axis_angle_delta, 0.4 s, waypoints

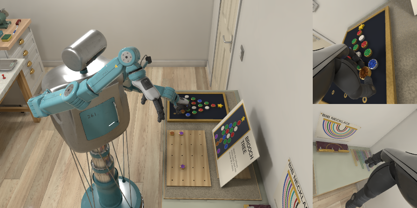R 504 56 621, 0 0 -100, 100 0 0, 96, tips 15 -12 123, 21 106 124, 4 106 125. L 137 562 53, 0 -1 -100, -9 -100 1, 15, tips 17 -26 107, 17 -66 108, 7 -45 62. Base. Camera 1201 -436 1386, -61 45 -65, 61 79 -3

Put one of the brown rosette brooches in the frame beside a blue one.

right position: 0.1 0.0 0.0
left position: -7.0 4.9 -0.3; rotation: 0.00 0.03 1.00 11.7; gripper: 0.0; thumb: -0.1 -0.4 -0.2; index: 0.1 0.7 -0.3; middle: 0.0 0.0 0.0
